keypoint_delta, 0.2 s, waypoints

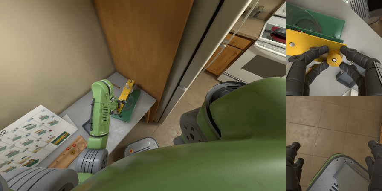R 313 1095 -168, 37 88 -29, -49 -8 -87, 126, tips 18 -74 147, 18 74 147, -18 74 147, -18 -74 147. L -191 625 250, 0 100 -1, -7 -1 -100, 20, tips 18 18 147, 18 -18 147, -18 -19 147, -18 18 146. Base. Head -20 60. Camera 1661, 0 87 50, 100 0 0

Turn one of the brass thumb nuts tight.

R500500500i500500500m500500500r500500500 L499500500519500508482500492t500497500i500503500m500503500r500498500 B500500500
